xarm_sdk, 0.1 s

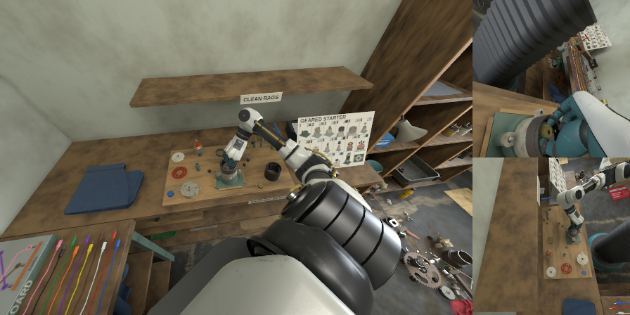R 390 -367 153, 25 12 -96, -40 92 1, 10, tips 15 28 124, 15 63 126, 7 43 74, -10 40 66, -21 39 60. Base. Head -44 49. Camera 49 -60 724, 47 -46 -75, -69 -72 0
arm.set_servo_cartesian([389.8, -367.4, 153.0, 179.6, 16.2, -156.6])
arm.set_gripper_position(86)
arm.move_thumb(14.9, 28.5, 124.4)
arm.move_index(15.3, 63.2, 125.8)
arm.move_middle(6.6, 43.3, 74.2)
arm.move_ring(-9.8, 39.9, 66.1)
arm.move_little(-21.4, 39.1, 59.7)
base.move(0.0, 0.0, 0.0)
head.move(-44.0, 48.5)

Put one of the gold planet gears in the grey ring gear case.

arm.set_servo_cartesian([389.8, -367.6, 153.7, 179.7, 16.5, -156.6])
arm.set_gripper_position(0)
arm.move_thumb(15.9, 35.9, 122.4)
arm.move_index(16.2, 57.2, 123.9)
arm.move_middle(6.6, 43.2, 71.2)
arm.move_ring(-9.8, 39.9, 63.1)
arm.move_little(-20.4, 39.1, 56.8)
head.move(-43.9, 48.5)
